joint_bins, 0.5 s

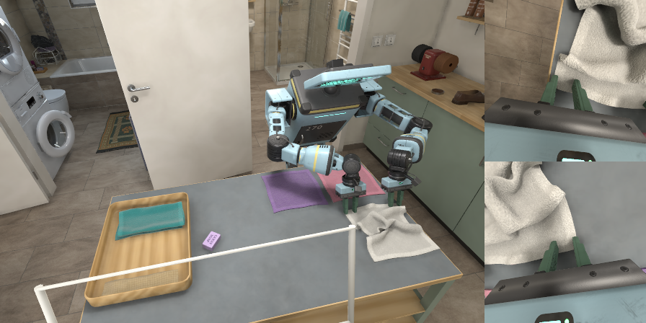R joints 119 22 -89 81 -109 81 -120, 643 -104 17, 32 -1 -95, 0 -100 1, 29. L joints 116 20 -83 77 69 -84 56, 654 98 17, 31 0 -95, -1 -100 0, 29. Torso joints 337. Base. Camera 1366 -678 910, -79 13 -60, 20 98 -4

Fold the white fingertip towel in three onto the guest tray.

128 127 129 126 129 128 128 47 128 127 129 128 128 128 129 49 128 128 128 128
